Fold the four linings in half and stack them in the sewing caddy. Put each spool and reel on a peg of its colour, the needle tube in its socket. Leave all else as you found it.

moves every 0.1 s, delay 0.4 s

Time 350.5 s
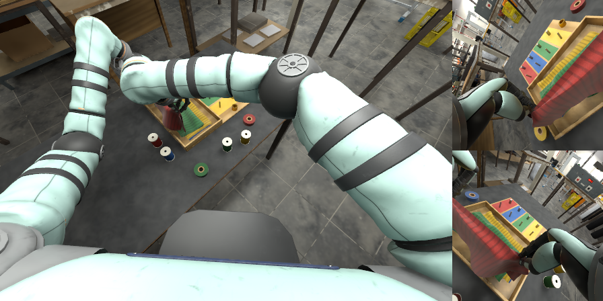C564 R461605342476597501566515574000t511534603i519541605m502543603e525545299 L427606378476597501434484426000t509460602i518463604m501455604e414587294

R497501494 L498501496
R498504495 L499503497
R500505496 L500504498
R501502497
hold
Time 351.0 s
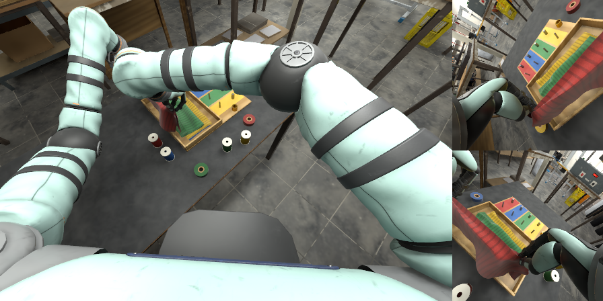C564 R458602340472596498565520573000t511534603i519541605m502543603e525541299 L425603376472596498435479427000t509460602i518463604m501455604e413584296

hold
hold
hold
hold
hold
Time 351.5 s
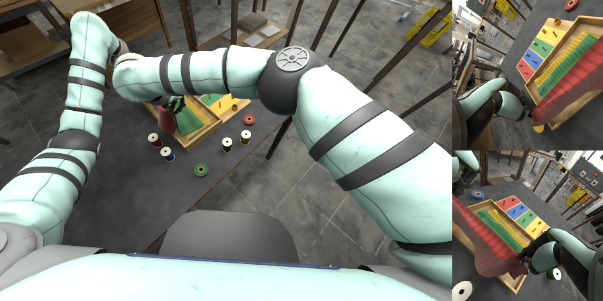C564 R458604339472596498565520573000t511534603i519541605m502543603e524542299 L425605376472596498435479427000t509460602i518463604m501455604e413585295

hold
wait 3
R502501499 L501500499
R503505500 L501503499
R505508501 L501507499
R506509502 L502509500
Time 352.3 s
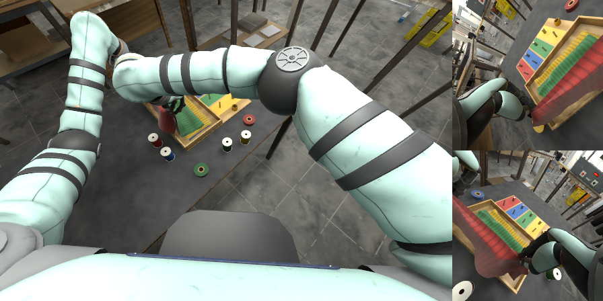C564 R458604339472596498565520573000t511534603i519541605m502543603e524542299 L425605376472596498435479427000t509460602i518463604m501455604e413585295

R507510503 L504510501
R508511504 L504511501
R509511505 L504511501
R508511504 L504511501
R507510503 L503510501
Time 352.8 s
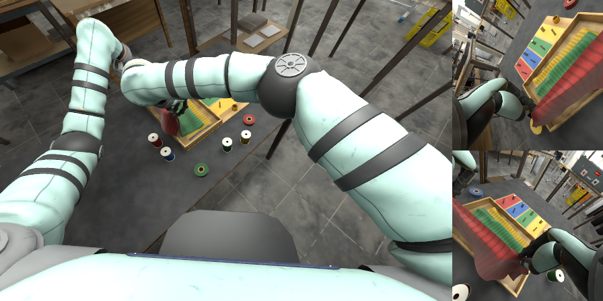C564 R459608341472596498565521573000t511534603i519541605m502543603e525544299 L426609376472596497435479427000t509460602i518463604m501455604e413586294

R507510503 L503509501
R508509505500500500500 L505509502
R509509506 L506509504
R510509506 L508508506
R510508506 L509508507
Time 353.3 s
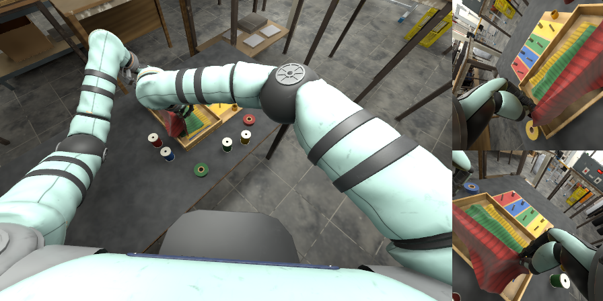C564 R462615344472596498565521573000t511534603i519541605m502543603e527549299 L427616377472596497435479427000t509460602i518463604m501455604e415588294

R509507505 L509506506
R508505504 L507504504
R505502501 L504502501
hold
L501498499
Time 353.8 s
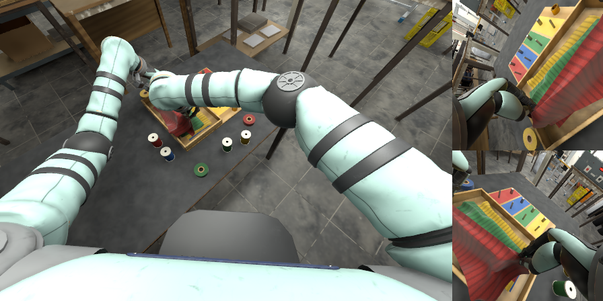C564 R466620347472596498565521573000t511534603i519541605m502543603e528552300 L431622381472596497435479427000t509460602i518463604m501455604e418588295

hold
hold
R504500500 L502499500501500500500
R507501503501500499500 L504501501502500499500
R509503506502500497500 L505502502502500498500
R511506507503500497500 L506502503503500497500
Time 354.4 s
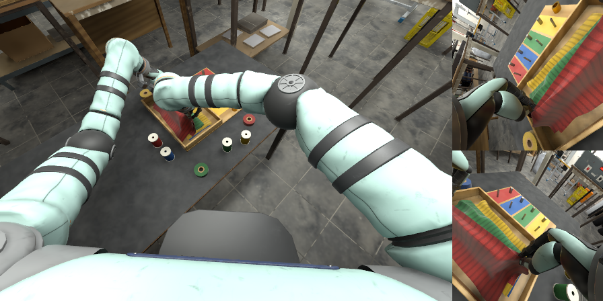C564 R468622349472596498565520573000t511534603i519541605m502543603e529554300 L432623382472596497435479427000t509460602i518463604m501455604e420587296

R511507507504500496500 L506503503504500496500
R511508508505500495500 L506504503505500495500
R510509507505500495500 L505504503505500495500
R509509506505500495500e496514495 L505504503505500495500
R508509504505500496500e496514495 L505505503504500496500
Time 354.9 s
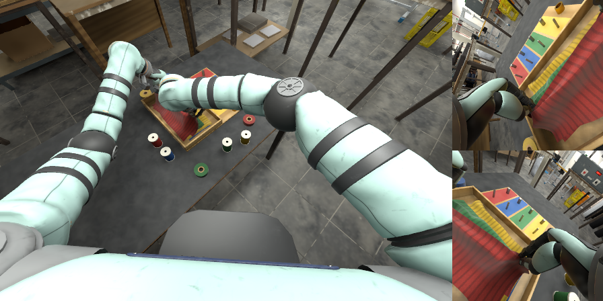C564 R471625352476597501566516573000t511534603i519541605m502543603e529555300 L434625384476597501434485426000t509460602i518463604m501455604e421588296

R508508504504500496500e495511494 L505505502504500496500
R506506502504500496500e494510494 L504503501504500496500
R504505500503500497500e495510494 L503502500503501497500
R503501499502500498500
L501498499
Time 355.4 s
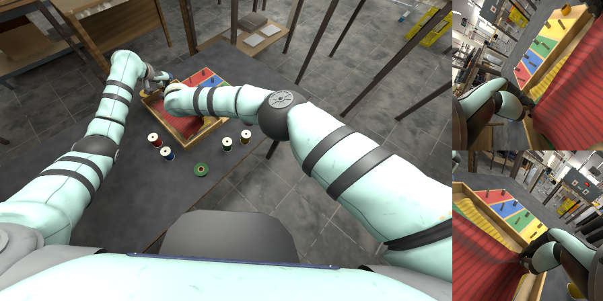C564 R476630356484598509567504574000t511534603i519540605m502543603e527560298 L437628386484598509434496425000t509460602i518463604m501455604e421591294

R502499498
hold
hold
hold
hold
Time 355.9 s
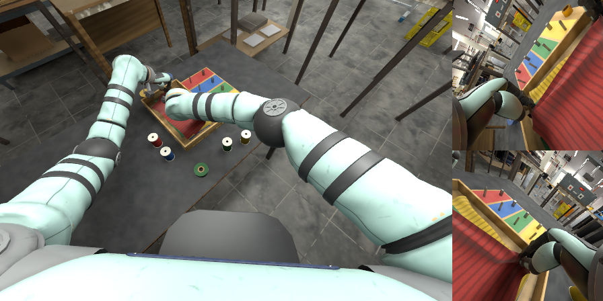C564 R477632357488599513567498574000t511534603i519540605m502543603e526563296 L438629387488599512433501426000t509460602i518463604m501455604e421592293

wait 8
L502498501
R502499498 L504499503
R503500498 L505499504
L505498503501500500500
hold
hold
L501498499
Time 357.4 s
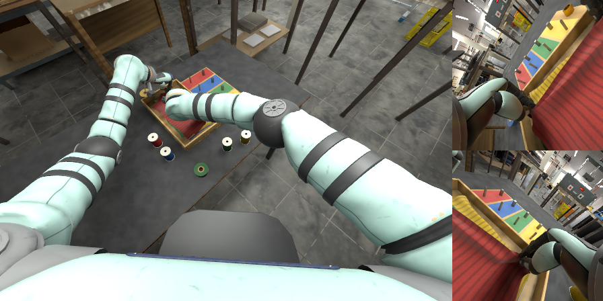C564 R477632358488599513567498574000t511534603i519540605m502543603e525563296 L439630388488599512433501426000t509460602i518463604m501455604e422591294

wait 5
Rt506530484i495476485 Lt508474484i496520487
Rt504520491i497485492m501499499 Lt507484491i498510494m503504497
Rt502496500i500510501m500514502 Lt504508501i501486503m502490501
Rt501477502i500526501m500524502 Lt504528503i500470502m501482501
Rt502473502i500527500m501522501 Lt505533503i500468501m501481500
Ri499521499m501514500 Lt503526501i499477499m501484500
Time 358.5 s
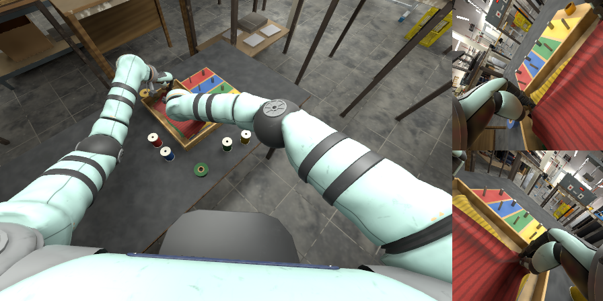C564 R477633358488599513567498574000t511534603i519541605m502543603e526564296 L440630389488598513433502426000t509460602i518463604m501455604e423591295

Rt500491500i499508499 Lt501511500i499491499
Lt500502500
Li500501500
hold
hold
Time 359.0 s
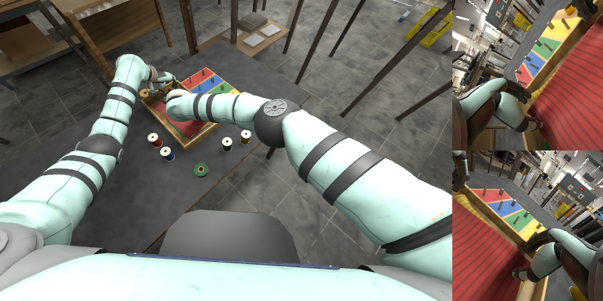C564 R477633357488599513567498574047t513510605i518569606m503569605e526563296 L440630389488598513433502426047t513491604i518430605m503432605e423591295

R502498499 L502498499
R503497500 L502497500
R504497501 L503497500
R504497501 L503497501
R504496501 L504497501
R504495501 L504497501
R505495501 L504496501
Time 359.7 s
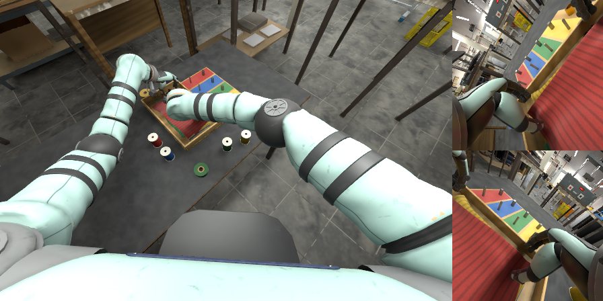C564 R478632358488599513567498574049t513508605i518570605m503570605e526563296 L440630389488598513433502426048t513491605i518430605m503430605e423590295

R504494501 L503494501
R503491500500500501500 L503492501499500501500
R502488499499500502500 L502489500
R501484497 L501486499499500502500
R499479495498500501500 L500482498498500502500
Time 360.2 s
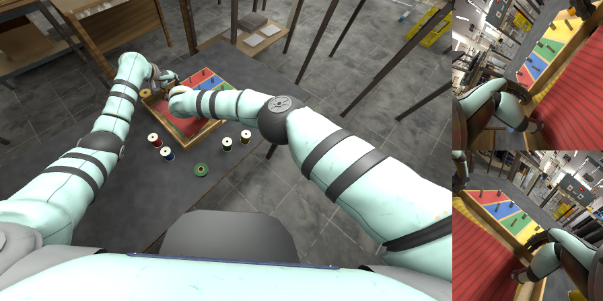C564 R479631359488599513567498574049t513508605i518570605m503570605e527563297 L442629391488598513433502426048t513491605i518430605m503430605e425589296

R496476493497500502500 L498479496498500502500
R493475491497500503500 L497477495498500503500
R492476490498500503500 L496477494498500503500
R492480489498500503500 L495480494498500502500
R494485492498500502500 L497486495498499501500
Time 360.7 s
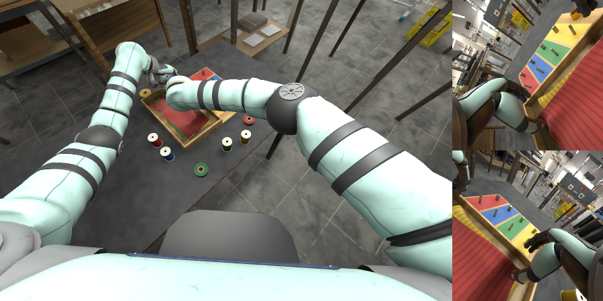C564 R478623358486598510567502574049t513508605i518570605m503570605e531558300 L442623391485598510433498426048t513491605i518430605m503430605e425587298

R496490494 L498491496498500502500
R499495496499500501500 L499494497
hold
hold
hold
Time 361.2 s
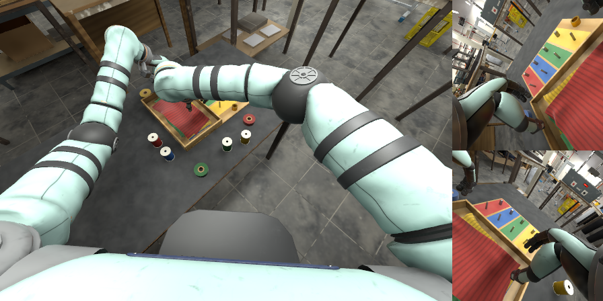C564 R474613354481598507567508574049t513508605i518570605m503570605e533552302 L439614389481598507434492426048t513491605i518430605m503430605e423584299

hold
hold
R502497498 L502498498
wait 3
R508499497500498500500 L506497493500499499500
R516499496500496499500e518496507 L512497487
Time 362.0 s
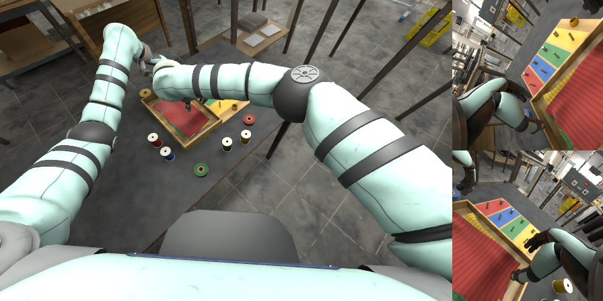C564 R474613354481598506567509574049t513508605i518570605m503570605e533551302 L439613388480598506433491426048t513491605i518430605m503430605e422584300

R524499496500494499500e525494509 L518498482
R528500496500492498500 L522498479499499499500e507516490
R529500495500490498500 L526498475499498498500
R530501495500489497500 L528499471499498497500
R531500495500488497500 L529499470499497497500
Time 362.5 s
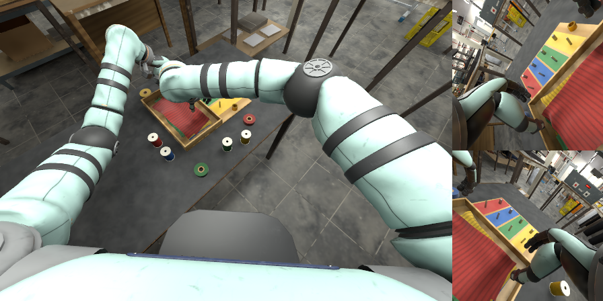C564 R478613353481598505563508577049t513508605i518570605m503570605e538550304 L443613385481598506434492425048t513491605i518430605m503430605e422586298

R530500495500487497500 L529499469499497497500
R530500495500486497500 L530499469499497497500
R530501495500485497500 L531499469499497496500
R530501495501485497500 L531498469498497496500
R530500494501485496500 L530498469498497496500
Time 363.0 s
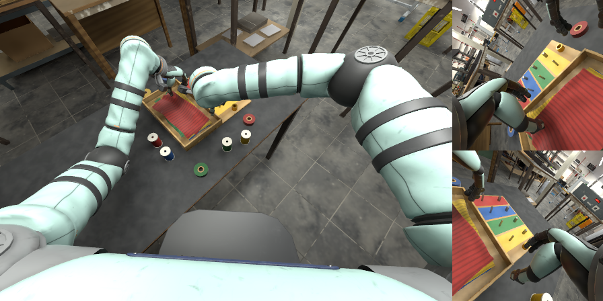C564 R494614351485599503546505589049t513509605i518570605m503570605e557548307 L457613370485599504437494423048t513491605i518430605m503430605e425597290

R530500495500485496500 L530499469499497496500e518513486
R530501495500485497500 L530499470499497496500e517512486
R530500495500486497500 L530499470499498497500e505506491
R530500495500486497500 L530499469499498497500e501504494
R529501495500487497500 L530499469499498497500e499503496
